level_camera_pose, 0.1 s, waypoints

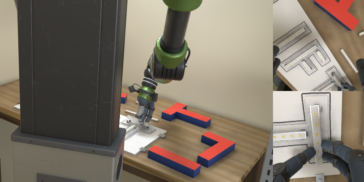R 83 749 1544, -2 100 8, 51 -6 86, 9, tips 0 -13 145, 12 13 146, -12 12 146. L -125 590 1688, 7 99 15, 94 -12 32, 126, tips 0 75 145, 12 -74 147, -12 -74 147. Base. Camera 796, 3 38 93, 100 -7 0
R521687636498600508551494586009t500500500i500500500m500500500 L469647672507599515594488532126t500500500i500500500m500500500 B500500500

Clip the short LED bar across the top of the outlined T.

R521690637497600507553495585000t500514494i500488495m500486494 L469648672507599515594488532126 B499500500
